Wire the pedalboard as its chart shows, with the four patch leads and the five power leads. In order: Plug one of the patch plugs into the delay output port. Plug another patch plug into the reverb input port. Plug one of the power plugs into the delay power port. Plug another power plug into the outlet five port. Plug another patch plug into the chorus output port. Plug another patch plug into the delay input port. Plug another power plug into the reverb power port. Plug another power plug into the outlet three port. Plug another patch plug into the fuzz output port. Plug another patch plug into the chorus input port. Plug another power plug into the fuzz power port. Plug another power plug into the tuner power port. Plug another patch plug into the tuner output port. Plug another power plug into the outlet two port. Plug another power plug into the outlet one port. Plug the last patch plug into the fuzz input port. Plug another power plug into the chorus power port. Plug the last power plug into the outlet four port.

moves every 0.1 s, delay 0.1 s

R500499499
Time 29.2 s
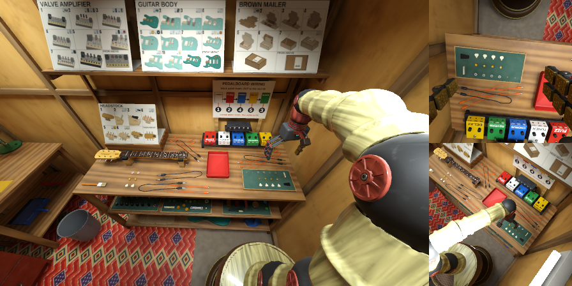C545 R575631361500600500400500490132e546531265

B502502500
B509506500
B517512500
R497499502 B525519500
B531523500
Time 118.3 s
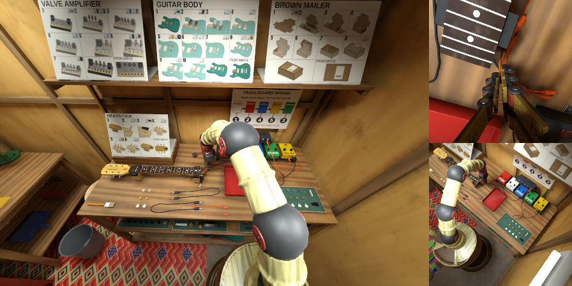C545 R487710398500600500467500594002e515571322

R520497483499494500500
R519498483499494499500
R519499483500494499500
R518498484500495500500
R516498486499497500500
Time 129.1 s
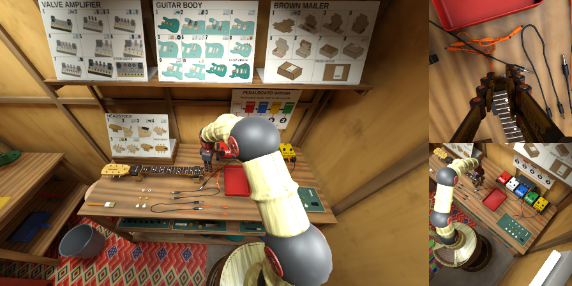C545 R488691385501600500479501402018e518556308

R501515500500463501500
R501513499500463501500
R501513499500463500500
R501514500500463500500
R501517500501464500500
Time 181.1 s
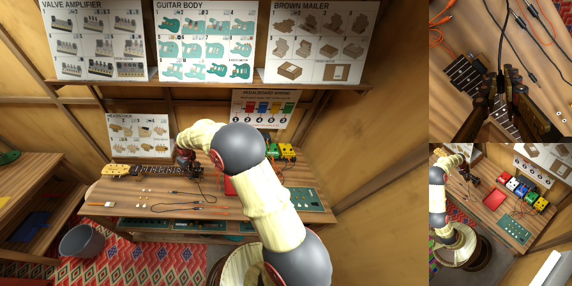C545 R462684371499600500432499427012e509553299

R536487515500540499500
R536487514500540499500
R536488515500540499500
R536489515500539499500
R536489515501539500500
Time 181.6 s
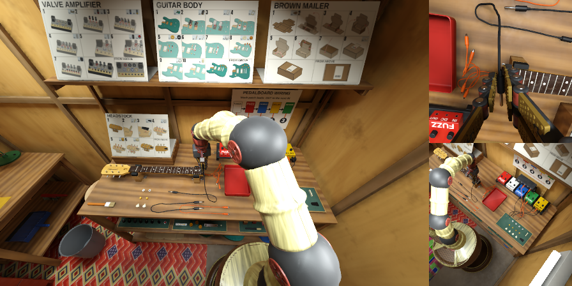C545 R482679380500600499400500494012e518550300

R540490517501537500500
R545493519500530500500
R548502522500510499500
R548514522500490499500
R538533518500480499500
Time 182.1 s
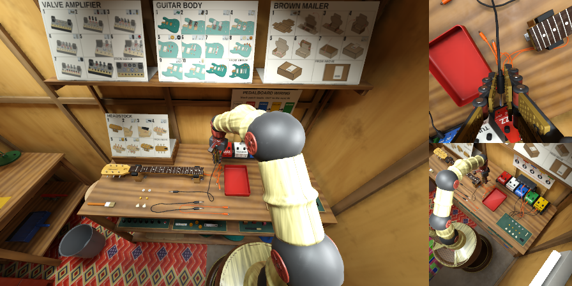C545 R502675389499600500412499548012e527550304

R526547515501476499500
R520549516501477499500
R519541520501480500500
R517528519501486500500
R515517515501492500500
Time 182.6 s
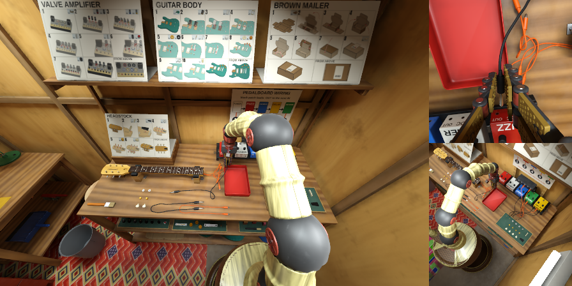C545 R520698400500600499401500511012e532562319

R510508511
R507504507
R504501505
R503501503
hold
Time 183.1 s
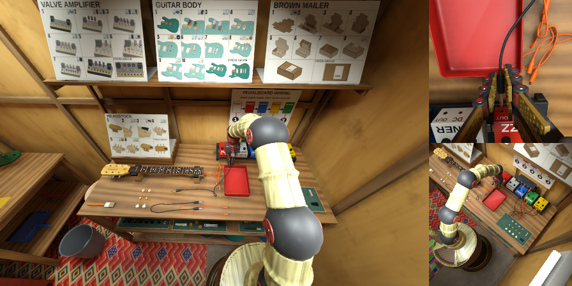C545 R525704406500600499400500504012e533568324

hold
R501498499
hold
R501499500
R501503503
R500506505500499500500
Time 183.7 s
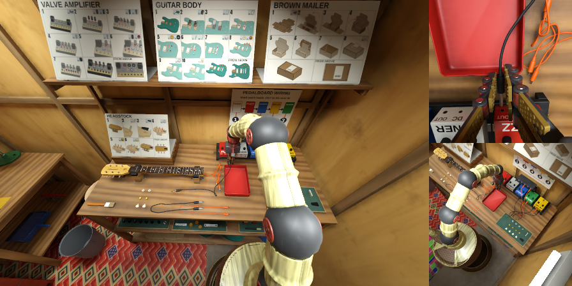C545 R525704407500600499400500504012e533568325

R500505507
R501502508
R502499507
R502498505
R501498505
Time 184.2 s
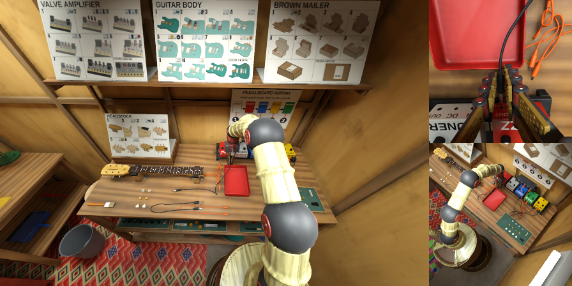C545 R525707410500600499400500503012e533572328

R501498505
R501498504
hold
hold
hold
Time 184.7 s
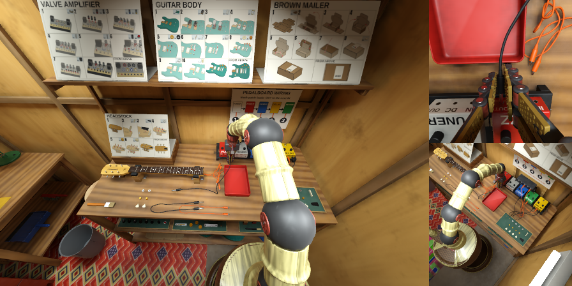C545 R525707413500600499400500503012e533573329

R501498503
R501498508
R501498511
R502498513
R502498512
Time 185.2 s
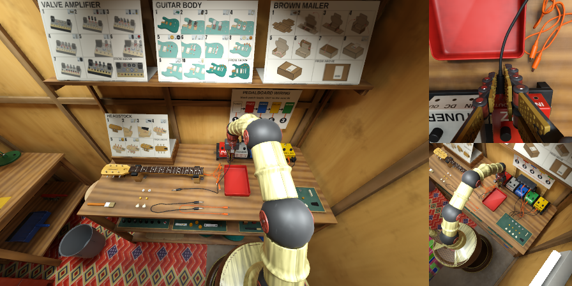C545 R525707416500600499400500503012e533575332

R502498513
R502498514
R502498513
R502498510
R502498509
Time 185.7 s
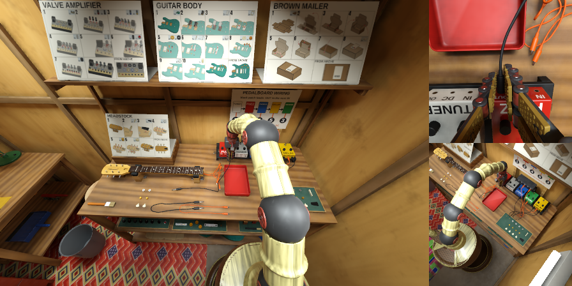C545 R525707420500600497400500503012e533578336

R501498504
R501498499
R501497498
hold
hold
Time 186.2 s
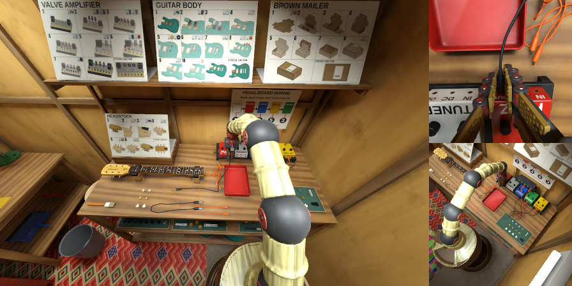C545 R525707419500600499400500503012e533577334

R502497498501501500510
R502497498501500500508
R502497498501500500500
hold
hold
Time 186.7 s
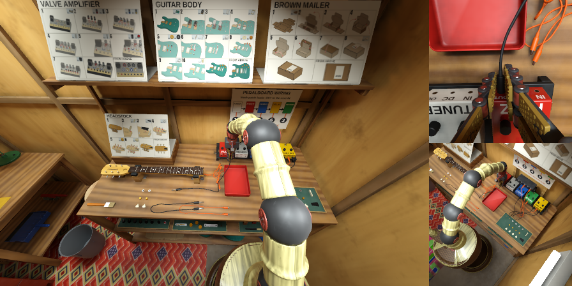C545 R525707418500600499400500502015e534576332

hold
R500499500
hold
hold
hold
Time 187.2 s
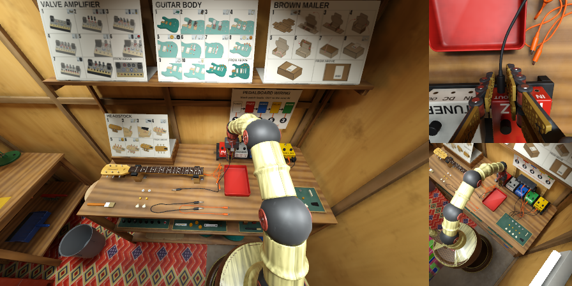C545 R525707419500600499400500503020e533576332

R501482497
R499465494500499500500
R490455487500493500500
R478458477500486500500
R463471471500478500500
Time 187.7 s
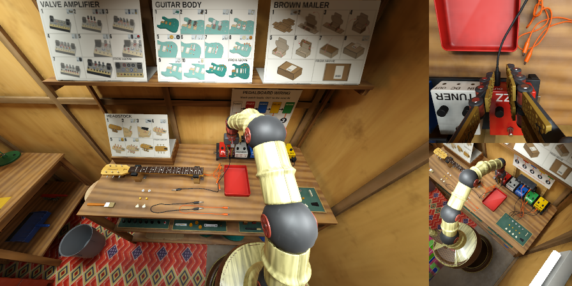C545 R522693415500600500400500495020e532569326

R451485468499472500500
R446495468499468500500
R446498469499465500500
R446499468499463500500
R446499468500462501500
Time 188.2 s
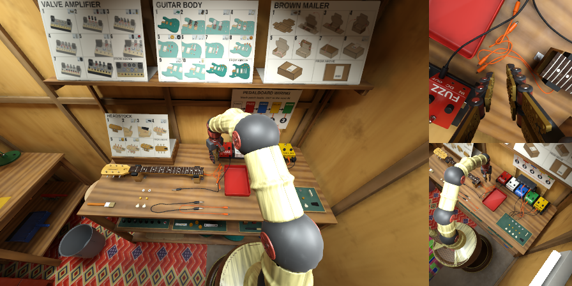C545 R498687401501600500415501448020e522560315

R446498468500461501500
R446498468499461501500
R446500469499463501500
R446501469499465501500
R446501468499469500500
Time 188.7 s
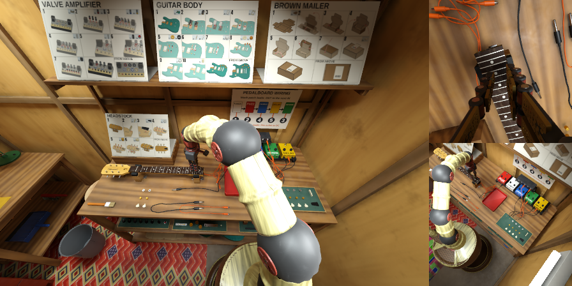C545 R464688383501600500477501403020e509558307

R448502469500473501500
R455503473500479501500
R463502478500486501500
R473501485499493501500
R483501489
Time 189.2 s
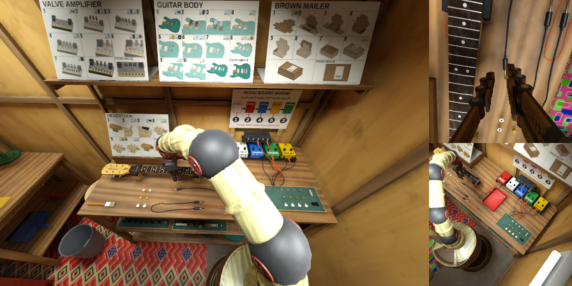C545 R439689369501600501517501402020e497560302

R491500493500500501500
R495499495
R498498497
hold
hold
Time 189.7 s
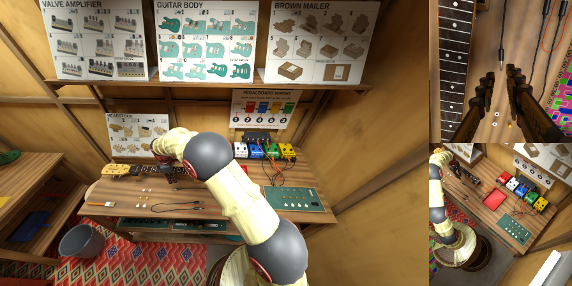C545 R435690366501600500518500402020e494561301

hold
R508517500500501500508
R514536501500502500500
R516549501500503501500
R514549501
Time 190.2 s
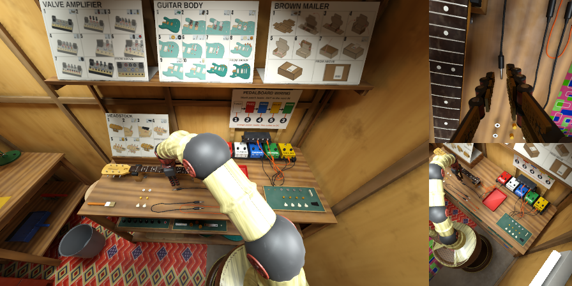C545 R438701367501600500516500401020e493564304

R510541499500501500500
R505529498
R502517499
R502510499
R501504499
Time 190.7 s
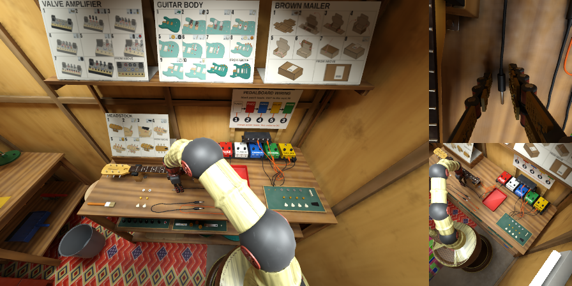C545 R442719367501600500515500401028e490574310

hold
R501501499
hold
R501501499500500500490
R501501499500500500490
R501501499500500500490
hold
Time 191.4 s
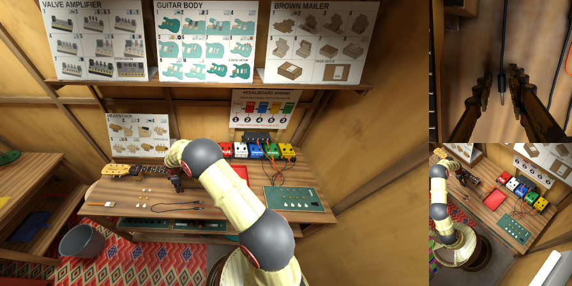C545 R441719367500600500515500401028e489575311

R501501498500500500474
hold
R502500498
hold
hold
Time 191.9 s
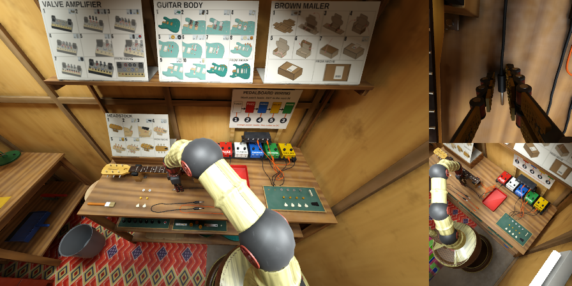C545 R441720367500600500515500401018e489574310

hold
hold
hold
hold
hold
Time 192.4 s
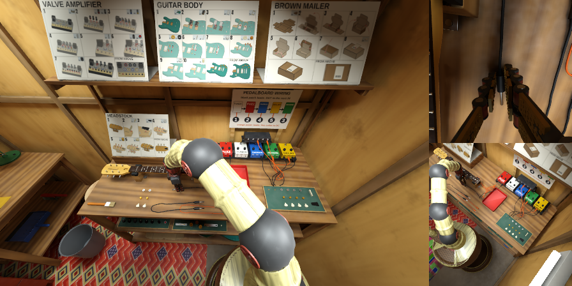C545 R441720367500600500515500401013e489574310

hold
hold
R503483500500504500500
R504464500500509500500
R506446502501520500500
R509439501500532500500
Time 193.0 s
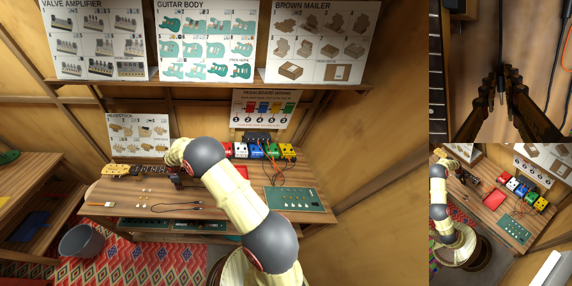C545 R442716367500600500510500401013e492570307

R510437503500539500500
R510439504499542499500
R512441505499542499500
R516441505499542500500
R522443505500543500500
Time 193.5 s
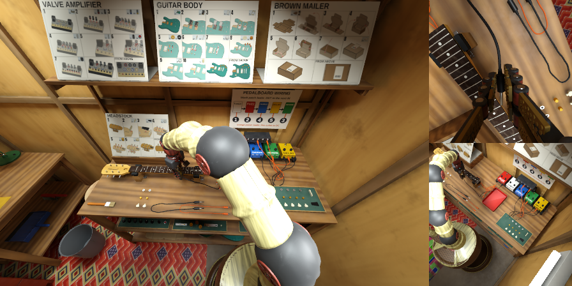C545 R447681369500600501442501419013e502555298

R528445506500543500500
R535450507499543500500
R541455508499541500500
R547460510499535499500
R553463510499526499500
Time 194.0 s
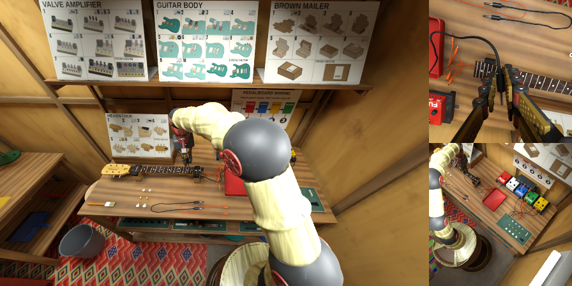C545 R463654373499600501401499485013e516544290

R556467510500508499500
R558470510500491499500
R559472511500482499500
R560473511500479499500
R560473511500478498500
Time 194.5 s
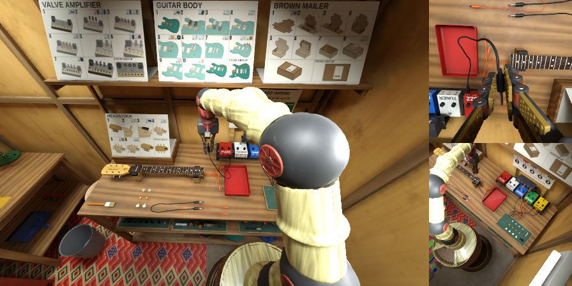C545 R492637379499600500400499492013e528538284

R560476511500478498500
R561484512500478499500
R562495513500478499500
R559513513500479499500
R552530513500483498500
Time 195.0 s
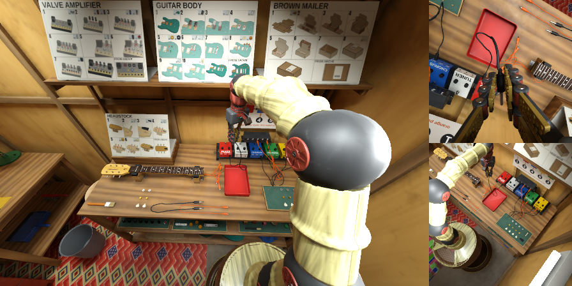C545 R524628386499600500412499453013e537536283

R541545511500495498500
R530553509501507499500
R522559507501515499500
R519560506501519499500
R518560507501521500500
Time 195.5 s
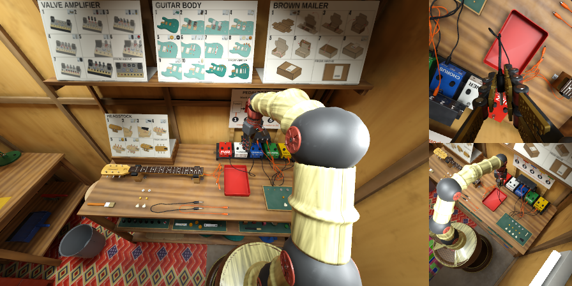C545 R544653391500600499413500452013e542542294

R519559510501522500500
R522559512500522500500
R524557514501521500500
R526552516501518499500
R526544517501514499500
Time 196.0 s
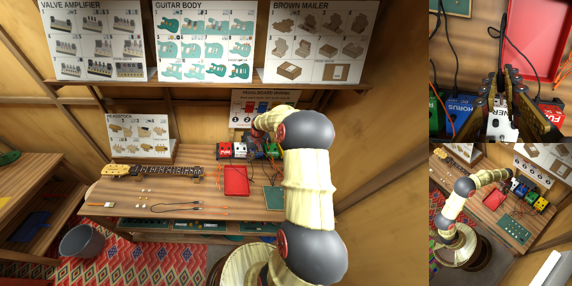C545 R555686397500600498401499490013e547556312

R521533515501508500500
R516522511502504500500
R511512507
R507506504
R504503503
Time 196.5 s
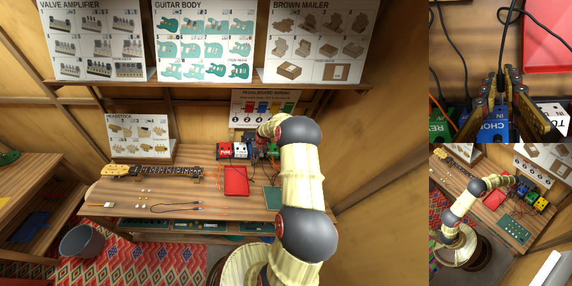C545 R565702404499600499400499505013e553567322

R502503502
R501501501
hold
hold
hold
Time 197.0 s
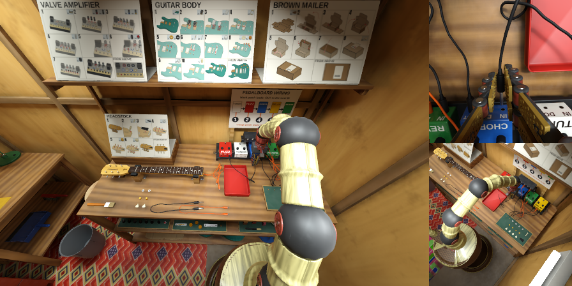C545 R567704405500600500400500505013e553568324

hold
hold
R499498499
R498499499
hold
hold
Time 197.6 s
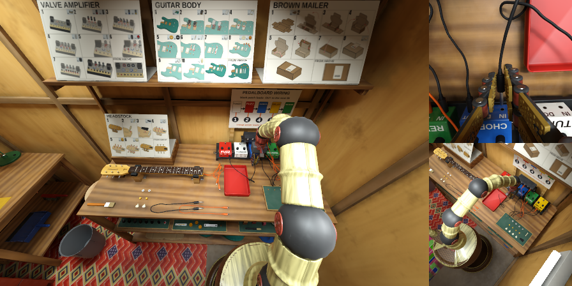C545 R566704406500600500400500505013e553568324

hold
R500502502
R500506505
R500506508
R500502508
R500499507
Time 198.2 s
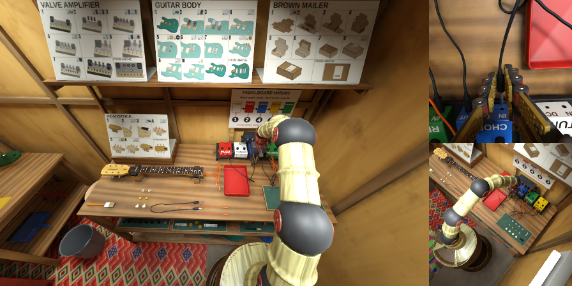C545 R566707408500600499400500505013e553571326

R500498505
R500498504
R500498505
hold
R500498501
